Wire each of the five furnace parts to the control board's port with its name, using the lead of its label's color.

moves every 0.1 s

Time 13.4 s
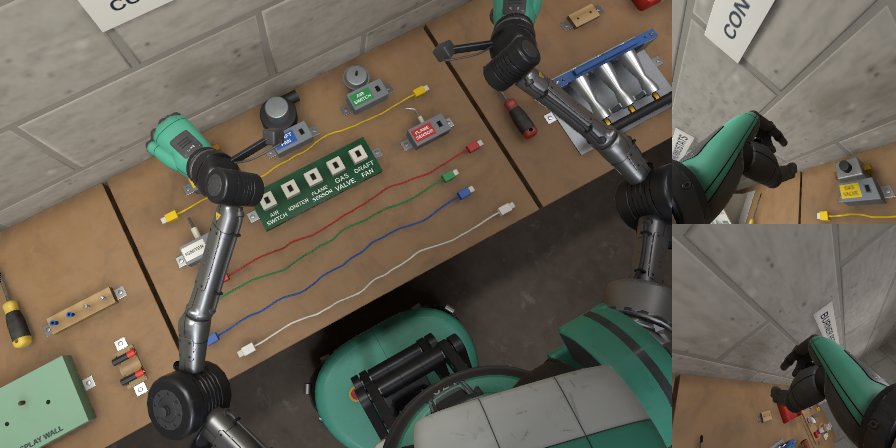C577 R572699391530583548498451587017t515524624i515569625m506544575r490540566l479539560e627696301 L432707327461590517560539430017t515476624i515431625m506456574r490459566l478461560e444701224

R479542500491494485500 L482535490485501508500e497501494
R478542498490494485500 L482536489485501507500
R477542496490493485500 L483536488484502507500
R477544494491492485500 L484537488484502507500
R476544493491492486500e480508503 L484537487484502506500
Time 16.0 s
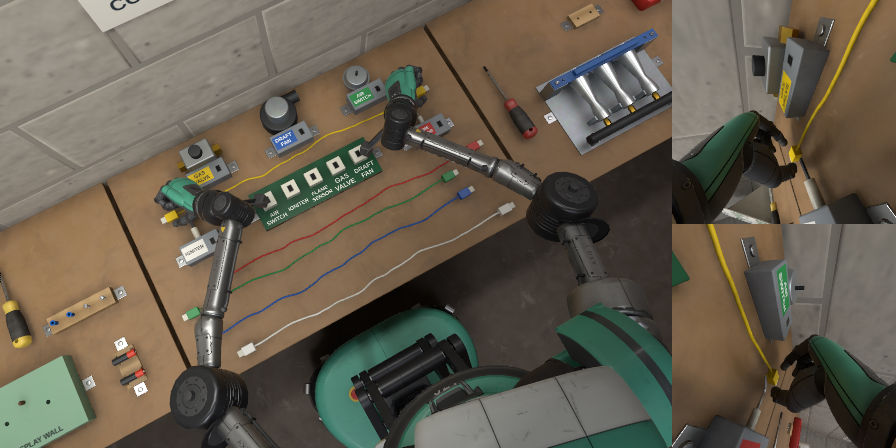C577 R544764382565568535453500588017t515524624i515569625m506544575r490540566l479539560e597713301 L412765312438571466548500412017t515476624i515431625m506456574r490459566l478461560e449712223

R500509500t500505500i500496500 L500509500t500494500i500504500
R500507500 L500507500
Rt500504500i500496500 Lt500495500i500504500
Rt500504500i500496500 L500501500t500496500i500504500
Ri500496500 Lt500496500i500504500
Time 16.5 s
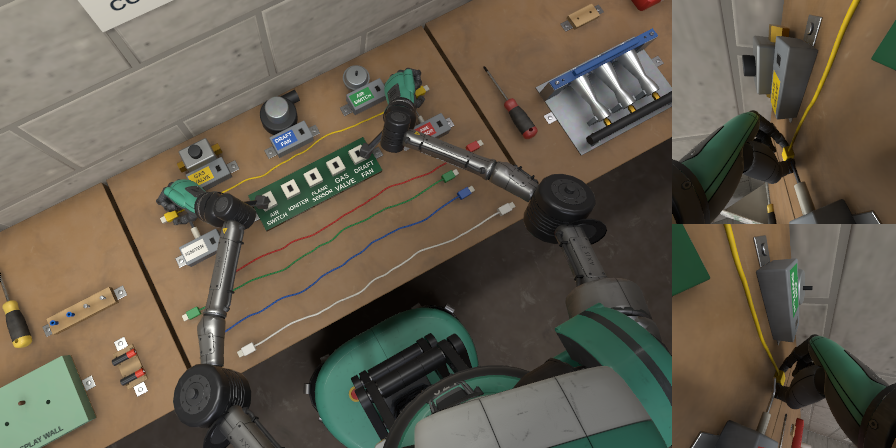C577 R544767382565568535453500588008t515530624i515563625m506544574r490540566l479539560e596714301 L412768312438571467547500412007t515469625i515437625m506457574r490459566l478461560e450714223

Rt499503500i500496500 Lt500496500i500504500
Rt499504500 Lt501498499i500502499
Rt500504499i500496499m500500499 Lt501494498i501506498m500500498r500500499l501500499
Rt502509497i502491497m500500497r500500497l500500498 Lt502489496i502510496m500500497r500500497l501500497
Rt502513496i502486495 Lt502487496i502512496m500500497
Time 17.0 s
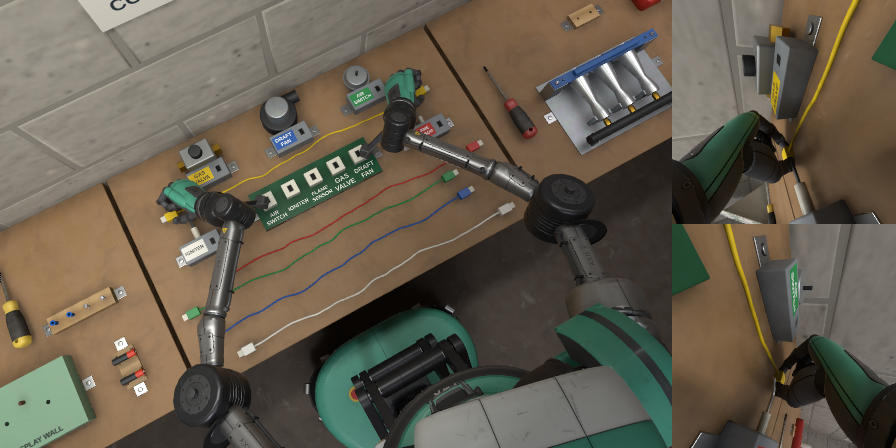C577 R544767382565568535453500588005t515532624i516561625m506544573r490540565l479539559e596714301 L412768312438571467547500412004t515467624i516438625m506456572r490459564l479461558e450714223

Rm500500497r500500497l501500497 Lm500500497r500500497l501500497
Rt501514496i502487496m500500497r500500497 Lt501488497m500500497r500500497l501500498
R500498500i502486495m500500497r500500497l501501498 L501498500t501488496m500500497l500500498
R500489499t501515495m500500497r500500497l500500498 L501489500t501487496i502512496m500500497r500500497l500500498
R499478498 L500478500m500500497l500500498
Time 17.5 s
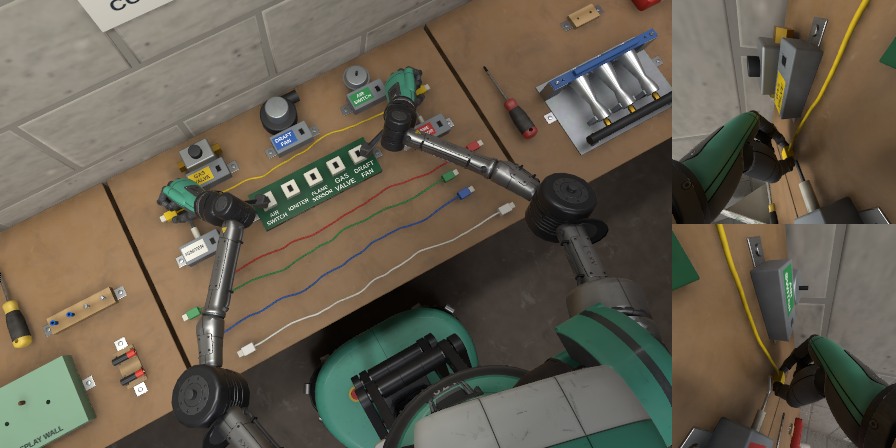C577 R544764382565568535453500588005t515533624i516560625m506544568r490540560l479540555e597713301 L412765312438571467547500412004t515466624i516439625m506456568r491460560l479461554e449713223

R496465496501500501500m500500497r500500497l500500498 L502465502501500501500t501490497i501510497m500500497r500499497l500499498
R493457493502500502500 L504457503503500501500t501495499i501505499m500500497l500499498e490484498
R488454488502500507500m500500497r500501498l500501498 L506454505507500497500
R485456483501500513500 L507456507511501493500i501506499m500499498r499499499l500499499
R484462481499499516500m500500497r500501499l500501498e513491503 L507463507513501491500m500499499
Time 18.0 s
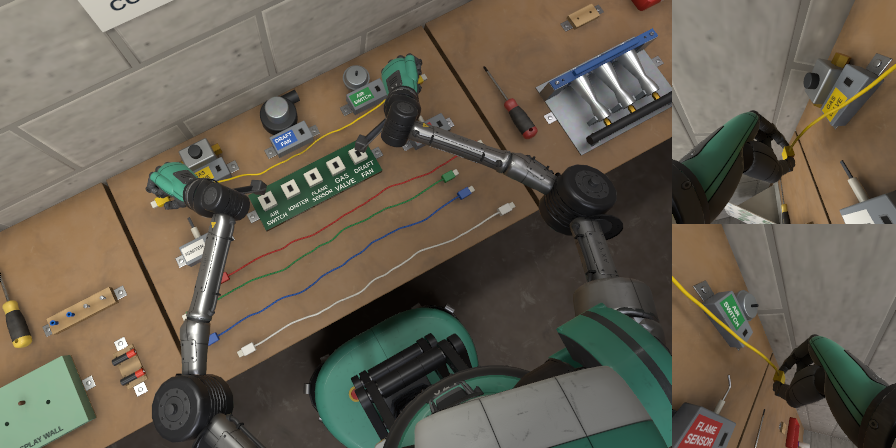C577 R538742376554575537453491588005t515533624i516560625m506544565r490541558l478541552e602708303 L415743315442578477547509412005t515467624i516438625m507455564r490458557l478459552e444706221

R484471481498499517500 L507471508514502489500
R483478481498498518500t502515495m500501498r499501499l500501499 L507477508513502488500
R483483481497497518500 L506482508513503488500
R484486482496497518500 L506486508513503488500
R485489482496497518500r500501499 L506489507513503487500
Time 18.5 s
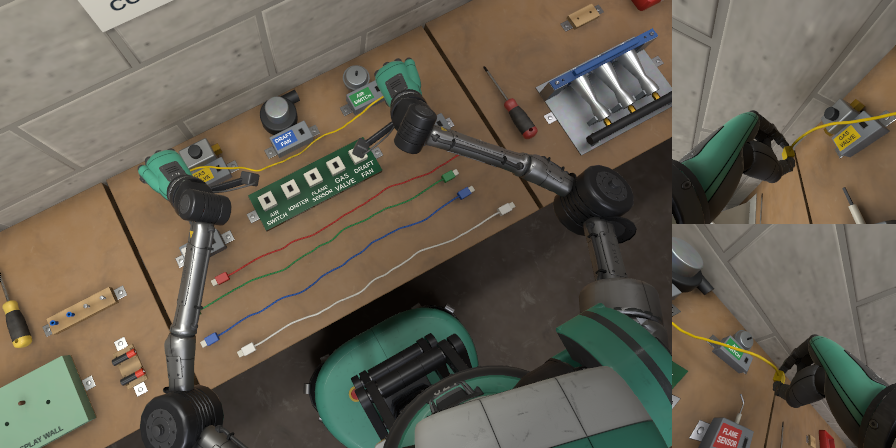C577 R528733366525591534454480586005t515533624i516560625m507545562r490542557l478542551e608708303 L419733320460592500546520414005t515467624i516438625m507455564r490458557l478459552e441705215

R485492482495497518500 L506491507512504486500
R486493482494496517500 L505493507511504486500
R486495482493495517500 L504495507510504485500
R486498483493495516500 L504498507510505485500
R486500484492496516500e509504496 L503500507509505485500e497502493
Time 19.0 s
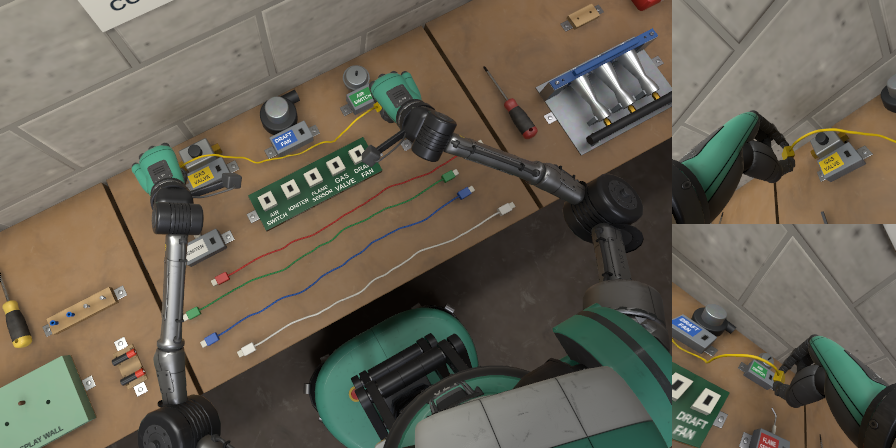C577 R520730356493597524454476585005t515533624i516560625m507545562r490542556l478542551e614711300 L423731325487597520545524414005t515467624i516438625m507455564r490458557l478459552e439707211

R487501485491496516500 L503501507508504484500
R488503486489496515500 L503502506507504483500
R488504487489496514500 L503505506506504483500
R489506488489496514500 L502506506505504483500
R490508488488496514500 L502508506504504482500
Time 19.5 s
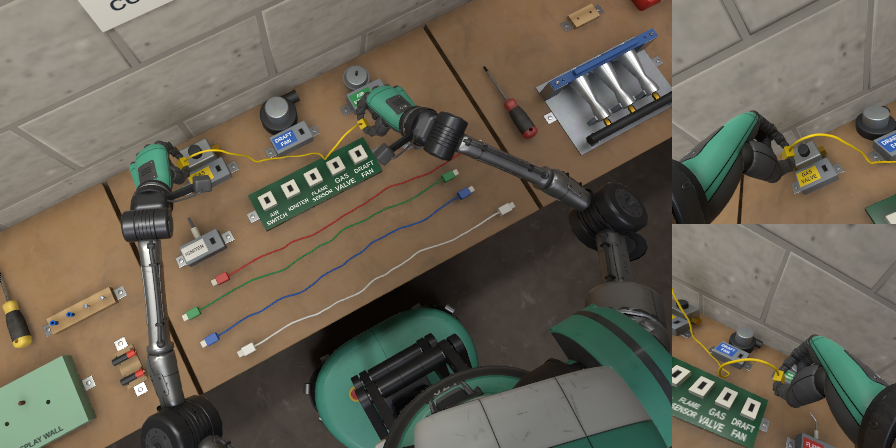C577 R512732348466594503454481586005t515533624i516560625m507545562r490542556l478542551e618715297 L426733329519593531546519413005t515467624i516438625m507455564r490458557l478459552e440709210

R491510490487496513500 L502510505504503482500
R492512491487497512500 L502511505504503482500
R492515492486498512500r500501500 L502514505503502482500
R492516492486498512500 L503516505502502482500
R492518493487499511500 L504518505502501483500
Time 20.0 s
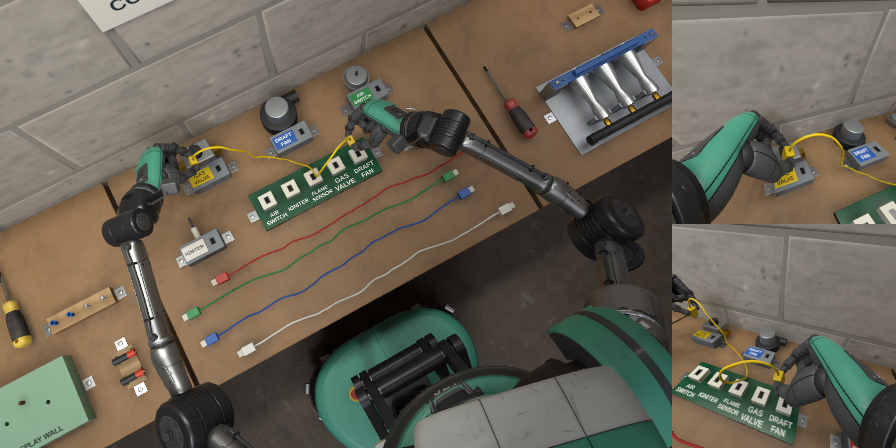C577 R507739343447582478452492588005t515533624i516560625m507545562r490543556l478542551e619720294 L428740332550580534547508412005t515467624i516438625m507455564r490458557l478459552e444713215

R491519493488499510500 L505519506501501485500
R489520492490499507500 L507520506500501489500
R488521492493500503500 L510519507499500493500t501493498i501507498m500500501
R489517493 L511517506t501494498i501506498r500499500
R490512494499500500500 L510512505499500499500
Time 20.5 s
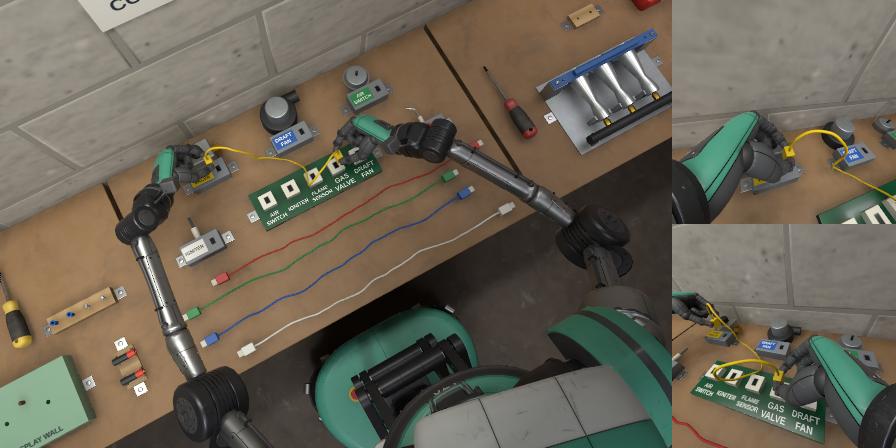C577 R501749338441574468452500588005t515533624i516560625m507545562r490543556l478542551e616726291 L433750335562571533547501412005t515467624i516438625m507455564r490458557l478459552e449715221

R495506497 L505506502i500506498
R498502498
L500500500
hold
hold
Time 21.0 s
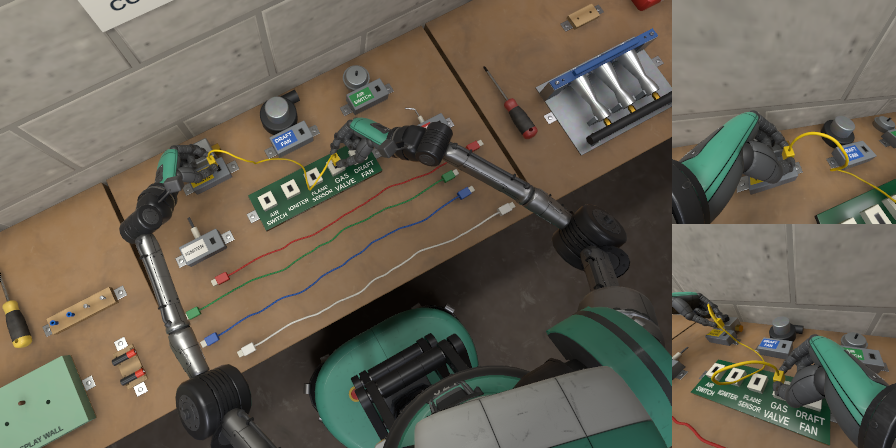C577 R500750338441574468452500588005t515533624i516560625m507545562r490543556l478542551e615727290 L434751336562572533547500412005t515467624i515438625m507455564r490457557l478459552e450715221

hold
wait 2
R501503500500501501500 L501503499
R501506501 L502507499500499499500
R501507500 L503509499
R500506500 L502508499
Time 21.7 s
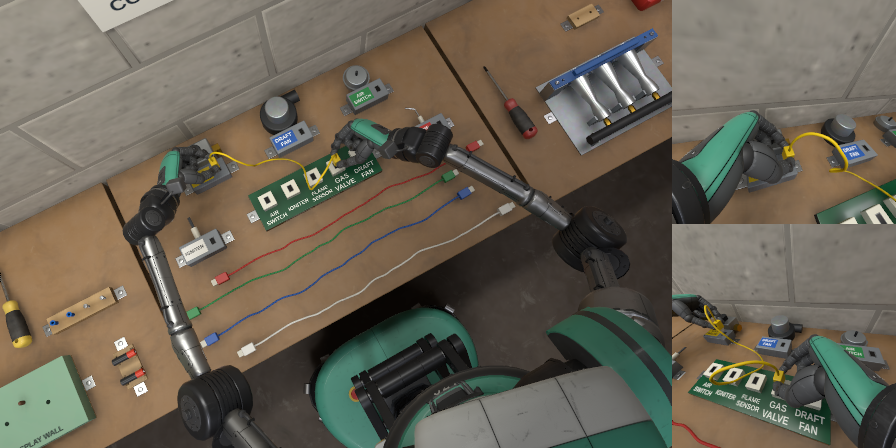C577 R500752338440573468453500588005t515533624i516560625m507545562r490543556l478542551e615727290 L435753336562571533548500412005t515467624i515438625m507455564r490457557l478459552e450717221

R500505500500501500500 L501505499
R500504500 L500503499
R500504500 L500503500
R500505500 L500504500
R500505499 L500503500
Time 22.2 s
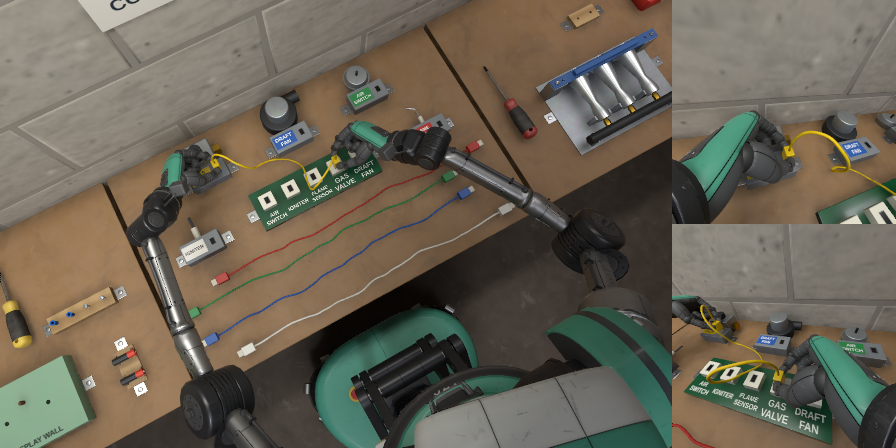C577 R500755338439573469454500589005t516533624i516560625m507545562r490543556l478542551e615728289 L435756335562571533547500412005t515467624i515438625m507455564r490457557l478459552e451717221

R500506499 L500504500
R500507500 L500504500
R500508500 L500505500500500500500t499493498i501508498
R500508499 Lt499491498i502510497m500500499
Lt499490497i502511496r500500499
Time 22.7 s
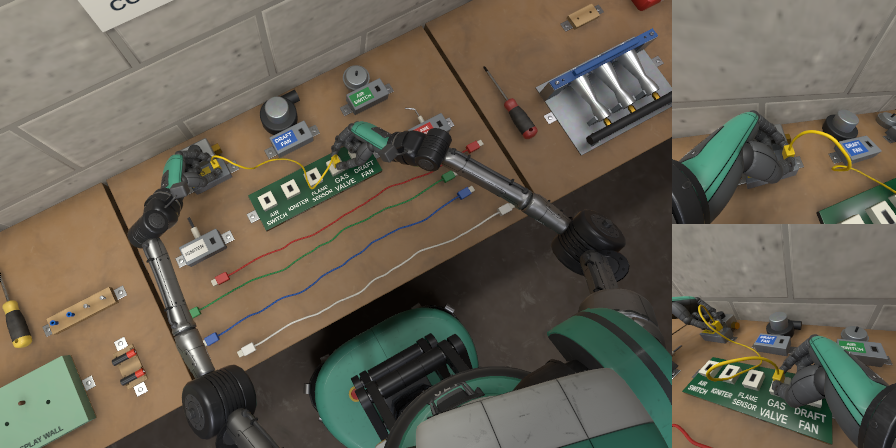C577 R500756338439573469454499589005t517533624i515561625m507545562r490543556l478542551e615729289 L435757335562571534548501412005t515467624i516438625m507455564r490457557l478459552e451718222

Lt500488497i502512496l500499499
Lt500486496i502513496m500500499
Rt499513496 Li502514495r500499499
hold
Lt501486495
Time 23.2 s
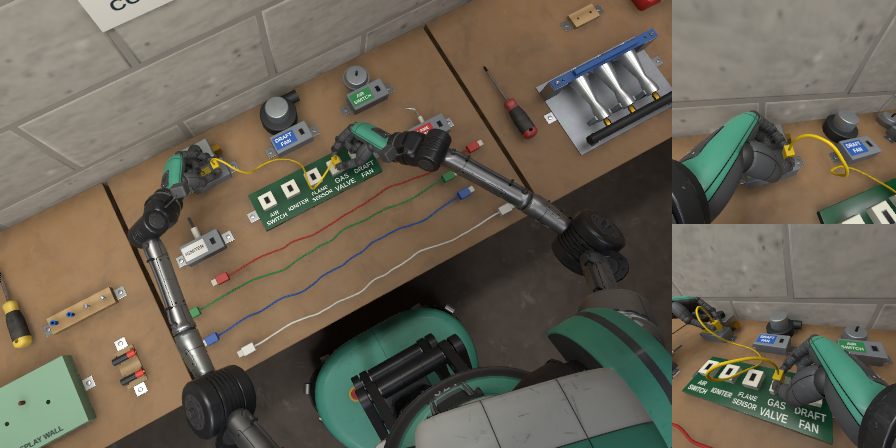C577 R500756338439573469454499589005t517533624i515561625m507545562r490543556l478542551e615729289 L435757335562571534548501412004t515467624i516439625m507455563r490457556l478458551e451718221

hold
hold
hold
hold
hold
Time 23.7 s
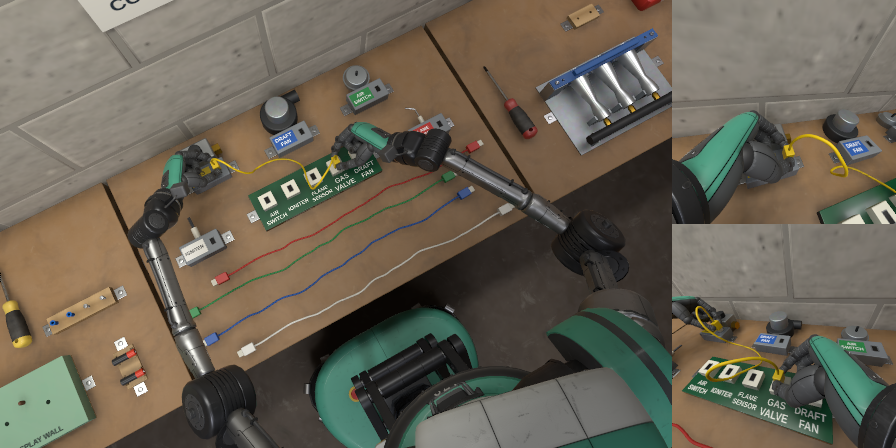C577 R500756338439573469454499589005t517533624i515561625m507545562r490543556l478542551e615729289 L435757335562571534548501412004t515466624i516439625m507455563r490457556l478458551e451718221

hold
hold
hold
hold
hold
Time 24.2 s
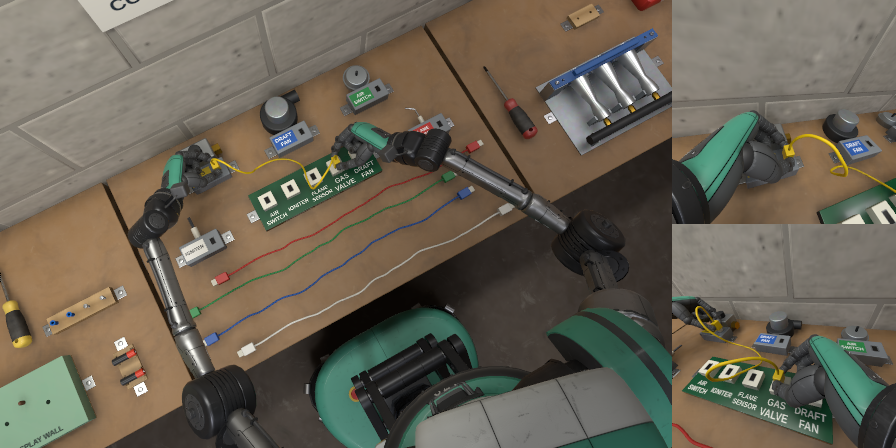C577 R500756338439573469454499589005t517533624i515561625m507545562r490543556l478542551e615729289 L435757335562571534548500412004t515466624i516439625m507455563r490457556l478458551e451718221

hold
Rt498513496i503484495
hold
Lt501485495
L500502501t503474489i504525489m500500501r500501501l501501501
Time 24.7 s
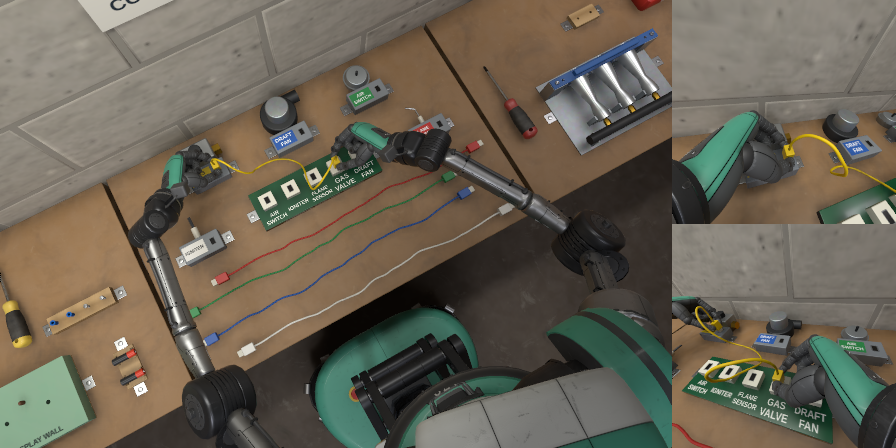C577 R500756338439573469454499589005t517533624i517560625m507545562r490543556l478542551e615729289 L435757335562571534548500412004t515466624i516439625m507455563r490457556l478458551e451718221

L500503501501501500500t505464482i507534482
L500504501502502501500t505464481i506535481
L500506501m500500499r500499499
L500506501501501500500l500499499
Lt505465482
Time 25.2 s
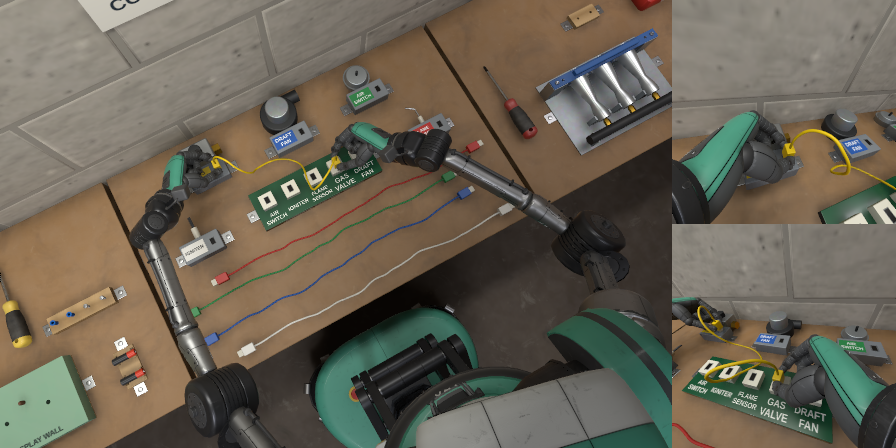C577 R500756338439573469454499589005t516533624i517560625m507545562r490543556l478542551e615729289 L435758335562570535546503411003t516465623i516439625m507455563r490457556l478458551e452718222

hold
hold
hold
hold
hold
L500505501
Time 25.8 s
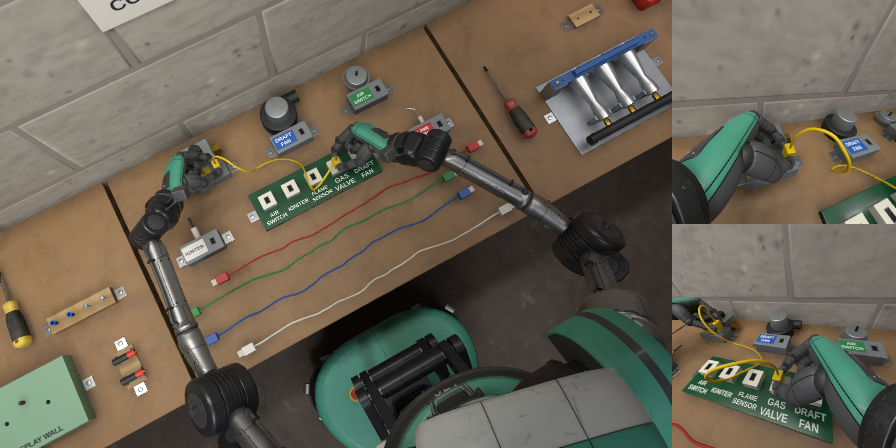C577 R500756338439573469454499589005t516533624i517560625m507545562r490543556l478542551e615729289 L435758335562570535546503411003t517465623i516439625m507455562r490457556l478458551e452718222

L500506501
L500507501
L500508501
Lt502465482
hold
